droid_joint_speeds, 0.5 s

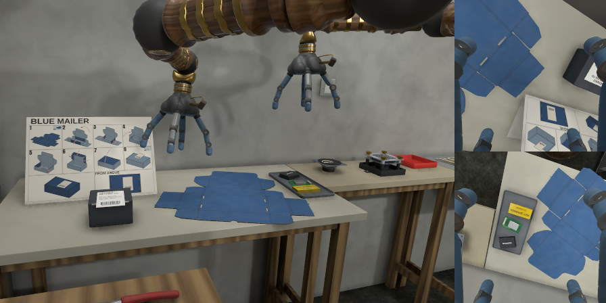R joints 42 99 -92 95 100 -91 2, 709 -211 346, -7 -4 -100, 63 77 -8, 195, tips 0 -110 179, 109 0 179, 0 109 179, -109 0 179. L joints 27 85 -96 63 86 -93 5, 821 242 197, -13 16 -98, -84 50 19, 195, tips 0 110 179, 110 0 179, 0 -110 179, -110 0 179. Torso joints 451. Base. Camera -192 643 457, 84 -49 -24, -50 -87 5

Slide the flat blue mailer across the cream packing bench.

[-0.06, -0.12, -0.13, 0.09, -0.07, 0.09, 0.85, 0.00, 0.000, 0.000, 0.000, 0.000, 0.000, 0.000, 0.000, 0.000, 0.000, 0.000, 0.000, 0.000, -0.01, -0.05, -0.01, -0.03, -0.04, 0.04, -0.01, 0.00, 0.000, 0.000, 0.000, 0.000, 0.000, 0.000, 0.000, 0.000, 0.000, 0.000, 0.000, 0.000, 0.001, 0.000, 0.000, 0.000]
